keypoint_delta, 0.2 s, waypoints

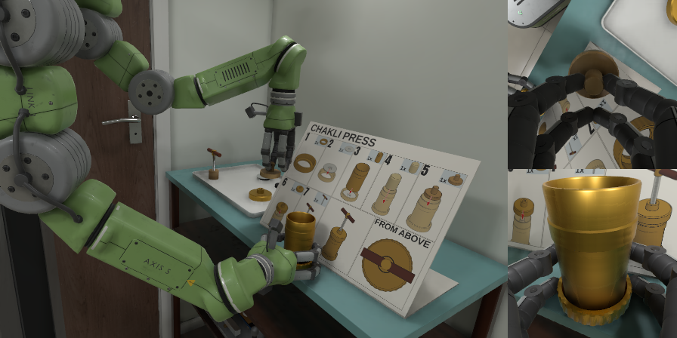R 112 381 667, 54 18 82, 83 0 -55, 52, tips 18 -32 146, 18 36 146, -18 42 146, -18 -39 146. L 72 243 832, 0 100 1, 39 -1 92, 12, tips 19 15 146, 18 -13 147, -18 -4 146, -18 7 146. Base. Camera 411, 2 29 96, 100 -5 0

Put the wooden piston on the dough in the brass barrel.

R500500500511499492487500508t500532489i499452479m499449482r499547483 L520490451492500488508500508t500488495i500516493m500516492r500485493 B500500499
